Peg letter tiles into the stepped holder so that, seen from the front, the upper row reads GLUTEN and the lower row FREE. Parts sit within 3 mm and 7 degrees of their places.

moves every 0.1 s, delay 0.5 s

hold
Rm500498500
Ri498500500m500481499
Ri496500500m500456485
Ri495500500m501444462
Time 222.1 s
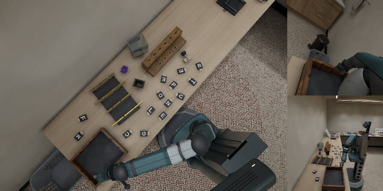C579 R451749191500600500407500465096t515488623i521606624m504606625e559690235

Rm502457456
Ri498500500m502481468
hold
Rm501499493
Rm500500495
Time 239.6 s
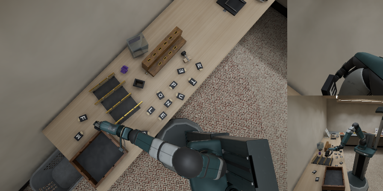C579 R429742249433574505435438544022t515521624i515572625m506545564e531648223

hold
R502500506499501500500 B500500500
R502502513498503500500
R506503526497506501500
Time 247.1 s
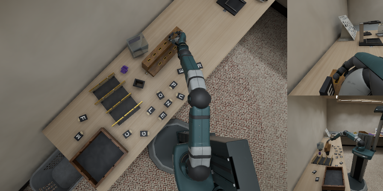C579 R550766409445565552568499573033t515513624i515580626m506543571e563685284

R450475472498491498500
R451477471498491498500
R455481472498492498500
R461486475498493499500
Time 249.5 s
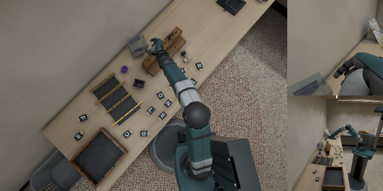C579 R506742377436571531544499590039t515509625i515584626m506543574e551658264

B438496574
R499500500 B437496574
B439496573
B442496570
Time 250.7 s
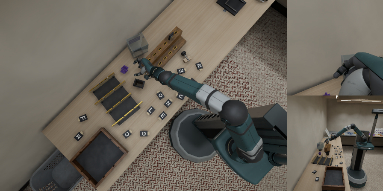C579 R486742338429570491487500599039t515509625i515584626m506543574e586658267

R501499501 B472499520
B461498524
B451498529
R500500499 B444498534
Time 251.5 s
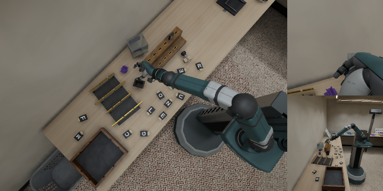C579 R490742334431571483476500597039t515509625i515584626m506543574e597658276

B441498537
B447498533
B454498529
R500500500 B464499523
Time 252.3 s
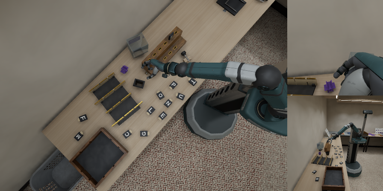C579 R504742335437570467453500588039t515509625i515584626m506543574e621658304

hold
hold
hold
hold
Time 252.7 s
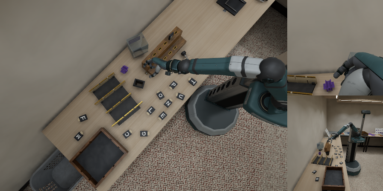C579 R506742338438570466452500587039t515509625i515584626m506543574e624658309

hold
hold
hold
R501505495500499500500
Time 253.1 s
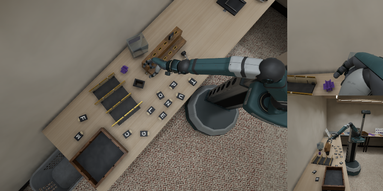C579 R505742337438570466451500587039t515509625i515584626m506543574e624658308

R503511489500498500500
R505521480500497499500
R508530472500496499500
R510537466501494499500
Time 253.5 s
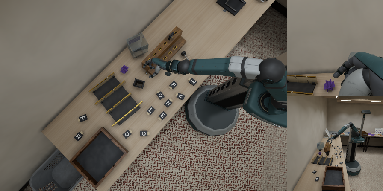C579 R505742336438571466451500587039t515509625i515584626m506543574e624658308

R513542461501494499500
R514544460501494499500
R515544460501493499500
R516544461501493498500
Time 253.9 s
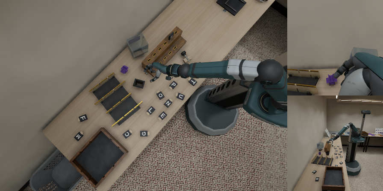C579 R508750328440571463448500585039t515509625i515584626m506543574e622660306

R517543463500494498500
R516540467500494499500
R514534472501495499500
R510524480500496499500
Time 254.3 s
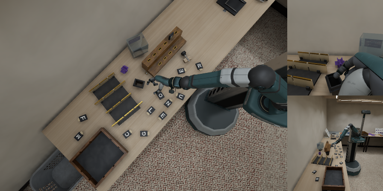C579 R514769312445573459439499580039t515509625i515584626m506543574e617665302

R506514487
R503506494500499500500
R501502498
hold
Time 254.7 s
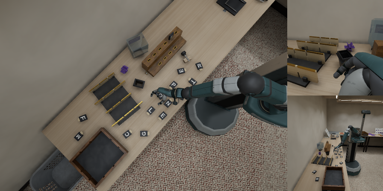C579 R521787298450574455433500574039t515509625i515584626m506543574e611673297

hold
hold
hold
hold
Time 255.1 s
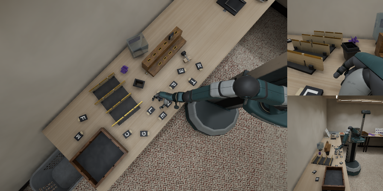C579 R523791294451574454431500573039t515509625i515584626m506543574e609675296

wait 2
R497502497t500503500i500497500
R493505494500499500500t500507500i500493500m500500498
R488510488500497500500t500502500i500498500m500501500
R484513484500497500500i500501500m500500501
R485514485500497500500
R488513488500498500500
R493512492500498500500
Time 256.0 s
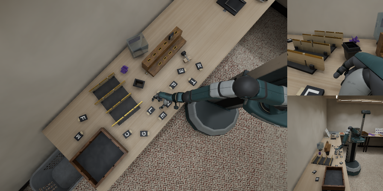C579 R522792293452574454431500572036t515512625i515581626m506543574e609676295

R497511496t500505500i500494500
R498509499t500511500i500488500
R499505499t500512500
R500502500t500507499i500494499m500500499
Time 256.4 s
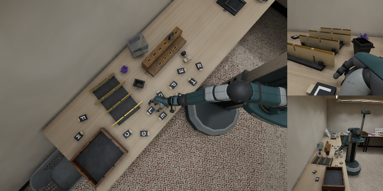C579 R516798287454575452428500569036t515512625i515582626m506543574e605683292

Rt501515497i502486497m500500497
Rt501520495i502480494
Ri502481495m500500497
R500500500t500512497i501488497m500500497
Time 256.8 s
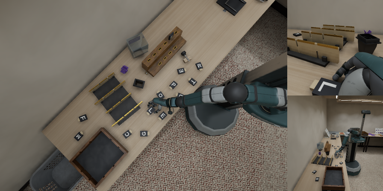C579 R514801285454575451427500568024t516519625i515572626m506543575e604687292

R500495500t499508499i501492499m500500497
R501488500i501493499m500500497
R500476498503498502500t500508499m500500497
R499466495506495505500t501507499m500500497
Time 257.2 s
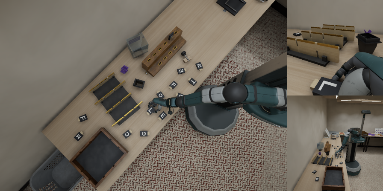C579 R515801286454575451427500569021t516522624i515571625m506543572e604687292

R497459491510492508500i501493499m500500497
R496456487514489510500t501506499m500500497
R496459484517488512500i500494499m500501498
R496464482519487513500
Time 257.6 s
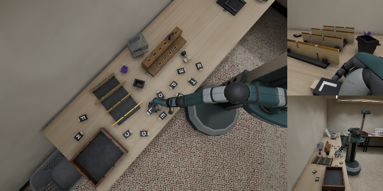C579 R515796285454575452426498568021t515521624i515572625m506544568e605683292

R496468481520487512500t500507499i500492499
R496470480520488512500t501506499i501494499
R497471480521489511500t500506499
R496472480521489509500t500505499m500500501
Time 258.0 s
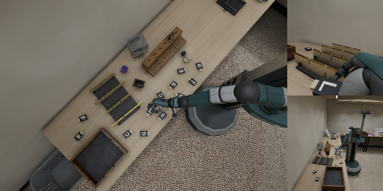C579 R513778281450577460419475553022t515521624i516572625m506544564e611672289

R496472480521490508500
R497472480521490507500
R497471480522491506500
R497472480522491504500t500507499
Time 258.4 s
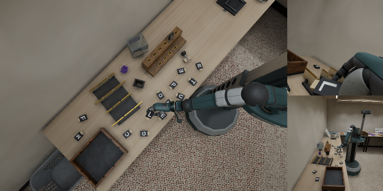C579 R511765274442577474419447526022t515521624i515572625m506544564e614667286

R497475482519492503500
R498479485516493502500t501507499
R499485488512495501500
R499490492507497500500
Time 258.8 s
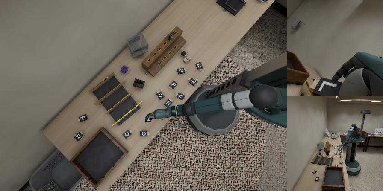C579 R510752266436576491424435494023t515520624i515571625m506544565e619661282

R499495496503498500500
R500499499
R500500500500500500500
hold
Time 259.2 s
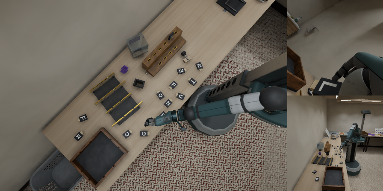C579 R509743260434575503428437470022t515520624i515571625m506544565e623657280

hold
B495500498
B487500494
B477500490
B468500486
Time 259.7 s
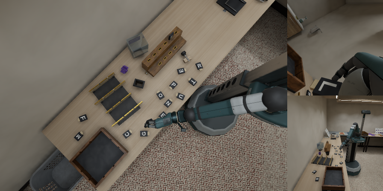C579 R508742259434575505428438468022t516520624i515571625m506544565e624656280

B459501482
B452501478
R501500502 B445501477
B440501476
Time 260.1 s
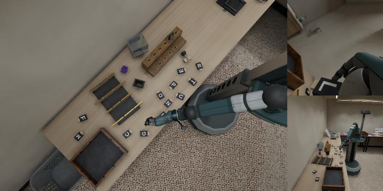C579 R510742266434575506428438469022t516520624i515571625m506544565e626656285

B436502473
B433502471
B431502471
B431502472
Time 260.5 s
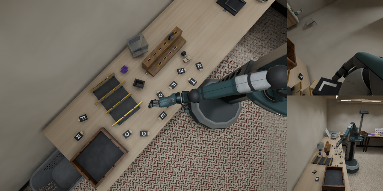C579 R517742296434575510426438473022t516520624i515571625m506544565e634656308

B433502472
B436502473
B440502475
B444501478
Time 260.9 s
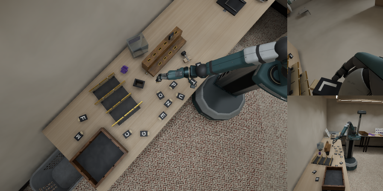C579 R530742338435575515424438480022t516520624i515571625m506544565e647656339

B450501481
B458501482
R499500498 B467501485
B475500490
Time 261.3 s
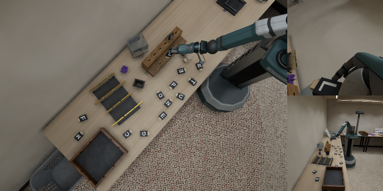C579 R546742377437575521423438487022t516520624i515571625m506544565e663656368

B485500495
B494500496
B499500489
B500500476
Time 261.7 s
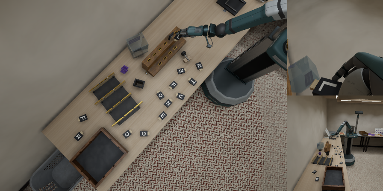C579 R559742401438575524422438491022t516520624i515571625m506544565e675656386

R501500502 B500500460
R501500503 B500500447
B500500437
B500500432
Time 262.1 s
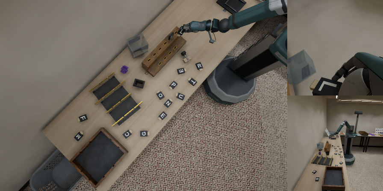C579 R561742407438575525422438492022t516520624i515571625m506544565e678656390

B500500431
R500500501500500500500 B500500433
B501500440
R500499500 B501500451
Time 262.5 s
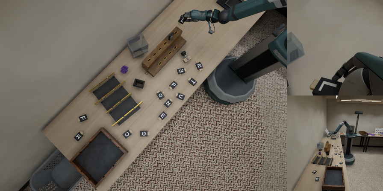C579 R566742435443575534421438504022t516520624i515571625m506544565e678656401

R500499499 B500500465
B499500480
R500500499
hold
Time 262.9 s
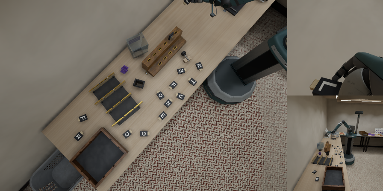C579 R578742471451575545424438520022t516520624i515571625m506544565e681656415

R500500499
hold
hold
hold
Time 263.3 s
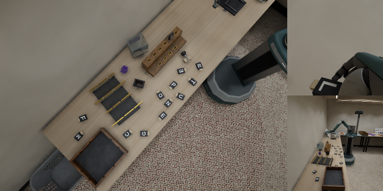C579 R585742483454575548425438525022t516520624i515571625m506544565e683656419

R495500495501499499500
R488501489502497498500
R479501480504494496500
R471501472507491494500
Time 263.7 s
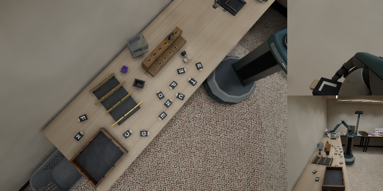C579 R584742482454575548425438525022t516520624i515571625m506544565e683656419

R465502464509489493500
R461504459509488492500
R461504456509487491500
R462504454510487491500t501509499i500492499m500500499
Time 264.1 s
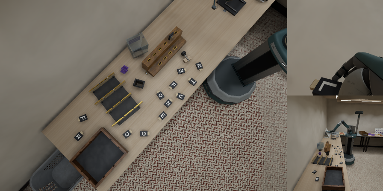C579 R579742477454575548422440519022t516520624i515571625m506544565e681657417

R464505452510487491500t501510498i500491498
R465505450510486491500t501511498i501489498m500501498
R467504448510486491500t501512498
R469505447510486491500i502488497
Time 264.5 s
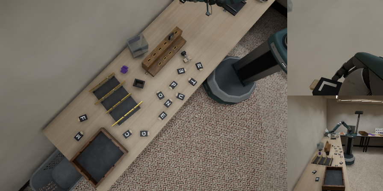C579 R564744461455573551414449497022t516521624i515571625m506544565e674661412

R470504446510486491500
R472505444510485491500
R474505443511485491500
R475505442510485492500t500511498i501490498
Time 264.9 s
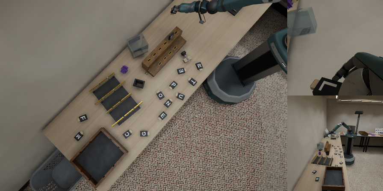C579 R549746440454572553411464472022t516521624i515571625m506545563e668665404

R477507441509486493500t500512498i501489498
R480509441508486493500t500511498i501490498
R482513443506488495500t500510498i501491498
R484517446504490498500t500505499i501495499
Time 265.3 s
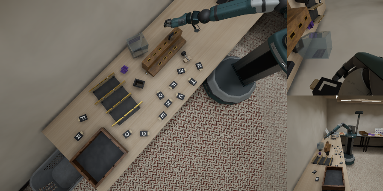C579 R536748417452569554416483448022t516521624i515571625m506545563e662672395

R486521457502493499500t500506499i501494499m500499501
R487521470500496500500t500505499i501495499
R489518484t500506499i501494499
R491515495m500500501
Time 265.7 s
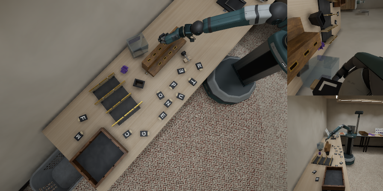C579 R527752392448568552428498431022t516521624i515571625m506545563e656682386

R493510501t500507499i501493499
R495506502
hold
R500500501
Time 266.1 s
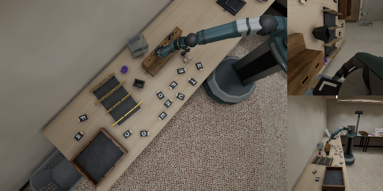C579 R522761378445568550433500426022t516521624i515572625m506544564e651694381

hold
R500500500
hold
R500501500
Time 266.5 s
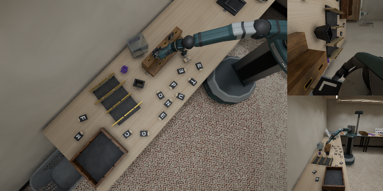C579 R519764379445567550433500426022t516521624i515571625m506545564e650700381

hold
R500503501
R500504500501499500500
R500505500
R500506500
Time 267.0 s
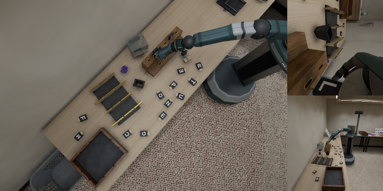C579 R519764379445567550433500426022t515521624i515571625m506545564e650700381

R500508500
R500509500
R501508500
R501505500
